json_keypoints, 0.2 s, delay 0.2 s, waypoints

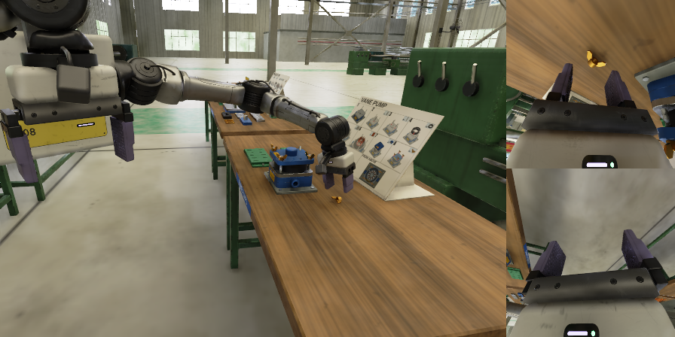R 519 -77 1131, 0 0 -100, 0 -100 0, 94. L 479 618 877, 17 15 -97, -99 3 -17, 54. Camera 911 -175 1256, -66 66 -36, 70 72 2
{"right": {"points": [519.2, -77.3, 1251.2, 519.1, -20.3, 1131.2, 519.1, -134.3, 1131.3]}, "left": {"points": [458.9, 600.3, 993.8, 442.6, 619.5, 870.7, 515.8, 617.3, 883.1]}}

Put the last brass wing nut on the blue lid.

{"right": {"points": [519.1, -77.6, 1251.3, 519.1, -20.6, 1131.3, 519.1, -134.6, 1131.3]}, "left": {"points": [462.7, 559.1, 978.3, 443.3, 629.2, 875.9, 515.8, 613.0, 878.1]}}
